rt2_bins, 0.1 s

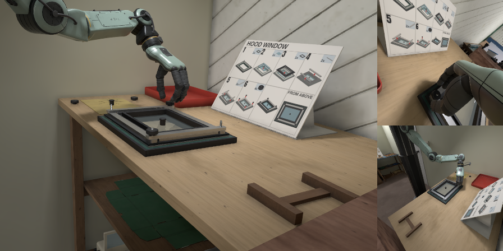R 721 153 75, 0 0 -100, 49 -87 0, 47, tips 20 23 148, 27 89 150, 5 90 150, -16 89 145. Base. Camera 216 -880 283, 47 84 -26, 88 -48 5

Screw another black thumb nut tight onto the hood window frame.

0 128 133 136 128 127 133 151 128 128 128 128 128 128 128 128 128 128 128 128 128 128 128
